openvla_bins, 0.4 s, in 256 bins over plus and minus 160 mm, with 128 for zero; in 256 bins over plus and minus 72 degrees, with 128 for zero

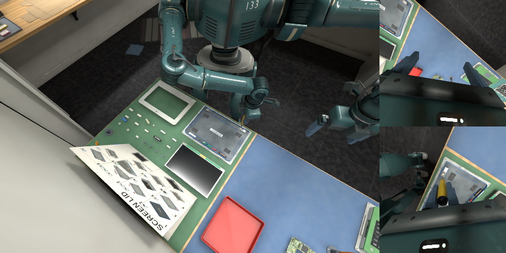R 249 -35 794, 4 48 88, 6 88 -48, 19. L 434 29 543, 4 47 88, 97 18 -15, 110. Base. Camera 802, -4 -47 -88

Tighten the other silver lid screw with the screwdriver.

110 114 132 127 105 85 0 128 128 128 128 128 128 255 128 128 128
